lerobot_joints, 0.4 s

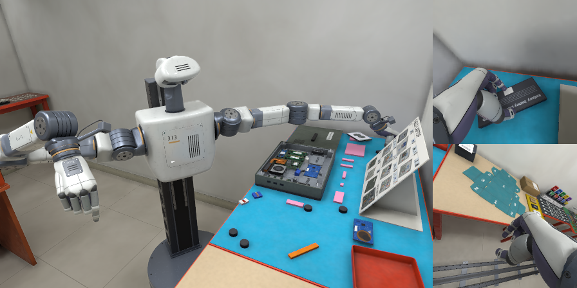R joints 148 77 -116 116 97 -80 29, 460 -341 226, 0 0 -100, 98 18 0, 15, tips 15 25 125, 15 68 125, 6 43 74, -10 41 66, -22 39 60. L joints 61 87 -61 36 89 -48 30, 385 911 25, 30 -7 -95, -25 -97 -1, 27, tips 16 -18 125, 15 -76 126, 6 -44 65, -10 -41 57, -21 -40 52. Torso joints 521. Base. Camera 1072 -279 628, -83 37 -41, 42 91 -5
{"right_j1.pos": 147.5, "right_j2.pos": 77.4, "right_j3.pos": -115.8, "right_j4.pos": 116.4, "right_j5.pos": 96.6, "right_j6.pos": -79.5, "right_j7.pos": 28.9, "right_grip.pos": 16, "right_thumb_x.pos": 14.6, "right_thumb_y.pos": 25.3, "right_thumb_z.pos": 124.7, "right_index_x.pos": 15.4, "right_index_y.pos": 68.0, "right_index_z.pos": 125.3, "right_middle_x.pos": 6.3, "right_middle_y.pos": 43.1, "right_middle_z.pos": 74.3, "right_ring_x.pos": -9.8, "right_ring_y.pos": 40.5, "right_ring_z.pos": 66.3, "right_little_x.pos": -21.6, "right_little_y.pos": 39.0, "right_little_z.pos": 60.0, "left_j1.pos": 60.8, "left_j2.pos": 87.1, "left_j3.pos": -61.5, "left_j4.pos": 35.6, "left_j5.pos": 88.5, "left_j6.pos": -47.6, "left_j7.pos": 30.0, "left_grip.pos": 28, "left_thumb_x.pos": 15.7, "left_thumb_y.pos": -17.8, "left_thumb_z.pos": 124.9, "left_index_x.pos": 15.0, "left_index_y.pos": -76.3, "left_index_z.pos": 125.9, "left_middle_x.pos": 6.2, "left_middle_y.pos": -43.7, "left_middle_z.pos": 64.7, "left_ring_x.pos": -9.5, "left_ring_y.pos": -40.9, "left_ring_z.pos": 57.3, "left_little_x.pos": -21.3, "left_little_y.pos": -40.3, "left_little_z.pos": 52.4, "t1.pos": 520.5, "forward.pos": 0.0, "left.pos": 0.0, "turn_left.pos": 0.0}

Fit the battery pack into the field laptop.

{"right_j1.pos": 147.6, "right_j2.pos": 77.6, "right_j3.pos": -115.8, "right_j4.pos": 116.4, "right_j5.pos": 96.6, "right_j6.pos": -79.6, "right_j7.pos": 28.8, "right_grip.pos": 16, "right_thumb_x.pos": 14.7, "right_thumb_y.pos": 25.8, "right_thumb_z.pos": 124.8, "right_index_x.pos": 15.0, "right_index_y.pos": 67.7, "right_index_z.pos": 125.5, "right_middle_x.pos": 6.3, "right_middle_y.pos": 43.2, "right_middle_z.pos": 74.5, "right_ring_x.pos": -9.8, "right_ring_y.pos": 40.6, "right_ring_z.pos": 66.5, "right_little_x.pos": -21.4, "right_little_y.pos": 39.0, "right_little_z.pos": 59.5, "left_j1.pos": 61.7, "left_j2.pos": 88.7, "left_j3.pos": -60.9, "left_j4.pos": 38.1, "left_j5.pos": 86.5, "left_j6.pos": -49.5, "left_j7.pos": 31.8, "left_grip.pos": 13, "left_thumb_x.pos": 16.8, "left_thumb_y.pos": -39.7, "left_thumb_z.pos": 120.0, "left_index_x.pos": 17.2, "left_index_y.pos": -54.5, "left_index_z.pos": 121.0, "left_middle_x.pos": 6.2, "left_middle_y.pos": -44.8, "left_middle_z.pos": 62.9, "left_ring_x.pos": -10.5, "left_ring_y.pos": -41.9, "left_ring_z.pos": 56.5, "left_little_x.pos": -21.4, "left_little_y.pos": -41.6, "left_little_z.pos": 51.1, "t1.pos": 520.5, "forward.pos": 0.1, "left.pos": -0.1, "turn_left.pos": 0.0}
